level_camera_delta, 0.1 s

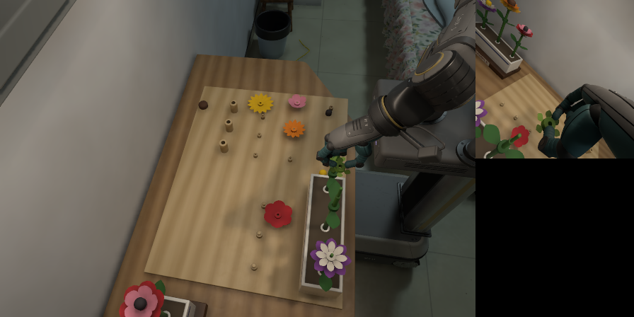R 143 531 309, -1 100 -9, -99 0 12, 7, tips 15 25 91, 15 50 92, 5 38 53. Base. Camera 878, -6 85 53, 100 7 0

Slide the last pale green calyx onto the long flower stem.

R503513488499500500493t501505498i501496498m500500501 B500500500
